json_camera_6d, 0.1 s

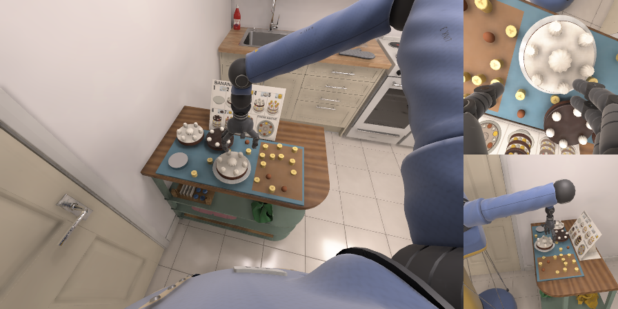R 37 -41 866, 1 62 78, -100 4 -2, 110, tips 0 -71 177, 15 60 178, -15 62 178. Base. Head -8 51. Camera 1634, 0 -62 -78
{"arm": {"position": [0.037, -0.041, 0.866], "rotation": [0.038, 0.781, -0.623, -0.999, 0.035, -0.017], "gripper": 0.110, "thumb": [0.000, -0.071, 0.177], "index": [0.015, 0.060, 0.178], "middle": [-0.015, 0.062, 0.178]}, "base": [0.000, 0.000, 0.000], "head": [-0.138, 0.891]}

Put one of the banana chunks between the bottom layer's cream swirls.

{"arm": {"position": [0.050, -0.053, 0.880], "rotation": [-0.058, 0.780, -0.623, -0.998, -0.040, 0.042], "gripper": 0.091, "thumb": [0.000, -0.062, 0.177], "index": [0.015, 0.048, 0.178], "middle": [-0.015, 0.050, 0.178]}, "base": [0.000, 0.000, 0.000], "head": [-0.138, 0.891]}
